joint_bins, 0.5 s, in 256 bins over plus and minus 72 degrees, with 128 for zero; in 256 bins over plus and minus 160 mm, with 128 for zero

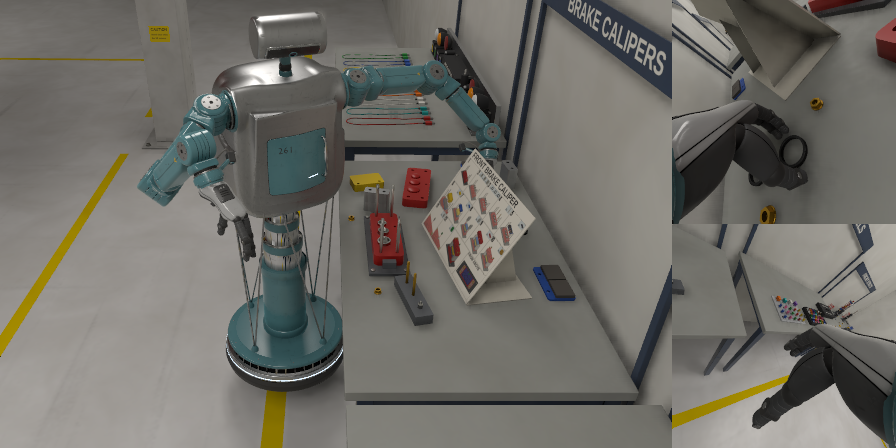R joints 72 47 -23 85 58 -96 4, 584 -386 317, 0 0 -100, 98 18 0, 96, tips 15 -12 123, 21 106 124, 4 106 125. L joints 67 92 -106 67 165 -44 -102, 323 619 18, 0 0 -100, -86 51 0, 63, tips 15 -8 124, 23 -85 125, 7 -86 125. Torso joints 304. Base. Camera 1670 -779 1074, -73 44 -53, 51 86 1

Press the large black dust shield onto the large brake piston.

130 128 128 128 128 127 128 255 128 128 128 128 128 128 128 128 128 134 128 122 127 128 128 128 168 128 128 128 128 128 128 128 128 128 124 128 128 128
